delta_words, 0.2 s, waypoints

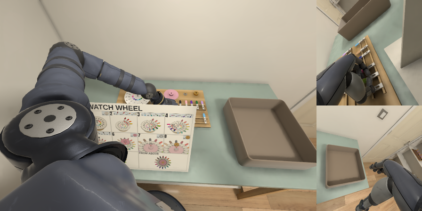R 422 228 114, 0 100 0, 68 0 74, 96, tips 15 -12 123, 21 106 124, 4 106 125, -13 107 122, -28 104 102. L 67 632 418, 4 100 0, -100 4 -1, 0, tips 17 -35 106, 19 -56 107, 7 -43 72, -9 -40 64, -21 -39 58. Base. Head 43 51. Camera 645, 0 78 62, 100 0 0

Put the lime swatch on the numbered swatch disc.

R right 0 L right 0t500498499i500502499m500500499r500500498l500500499 B500500500 E500500
